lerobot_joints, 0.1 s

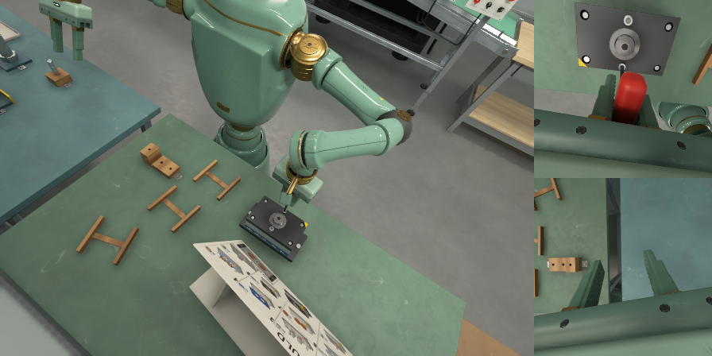R joints 102 64 -65 123 -132 116 9, 465 -272 311, 46 8 -88, 18 -98 0, 51. L joints 76 80 -59 114 -134 125 -17, 400 416 178, -1 1 -100, -11 -99 -1, 20. Torso joints 323. Base. Camera 772 482 798, -52 -20 -83, -54 83 14
{"right_j1.pos": 101.5, "right_j2.pos": 64.2, "right_j3.pos": -64.7, "right_j4.pos": 123.3, "right_j5.pos": -132.5, "right_j6.pos": 116.2, "right_j7.pos": 8.7, "right_grip.pos": 46, "left_j1.pos": 75.5, "left_j2.pos": 79.7, "left_j3.pos": -59.0, "left_j4.pos": 113.8, "left_j5.pos": -134.1, "left_j6.pos": 125.4, "left_j7.pos": -17.5, "left_grip.pos": 18, "t1.pos": 322.8, "forward.pos": 0.0, "left.pos": 0.0, "turn_left.pos": 0.0}

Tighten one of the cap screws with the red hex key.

{"right_j1.pos": 101.5, "right_j2.pos": 64.2, "right_j3.pos": -64.8, "right_j4.pos": 123.3, "right_j5.pos": -132.5, "right_j6.pos": 116.2, "right_j7.pos": 8.7, "right_grip.pos": 46, "left_j1.pos": 76.3, "left_j2.pos": 80.2, "left_j3.pos": -60.2, "left_j4.pos": 114.4, "left_j5.pos": -132.7, "left_j6.pos": 123.6, "left_j7.pos": -35.4, "left_grip.pos": 0, "t1.pos": 322.7, "forward.pos": 0.0, "left.pos": 0.0, "turn_left.pos": 0.0}
